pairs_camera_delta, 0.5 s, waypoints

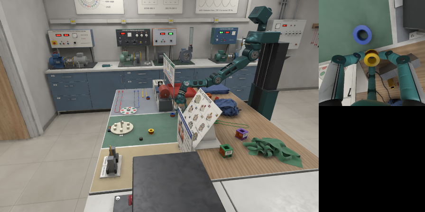R 177 51 1572, 1 91 42, 63 -33 70, 39, tips 0 -28 152, 24 14 152, -23 13 153. Base. Camera 752, -1 -91 -42

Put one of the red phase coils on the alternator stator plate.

position x=+63 y=-72 z=-8 rotation rx=+0.8 ry=+3.3 rz=+1.6 grip=+22 thumb thumb_x=+0 thumb_y=-10 thumb_z=+0 index index_x=+9 index_y=+5 index_z=+0 middle middle_x=-11 middle_y=+6 middle_z=+0 | base forward=+0 left=+0 turn_left=+0.0
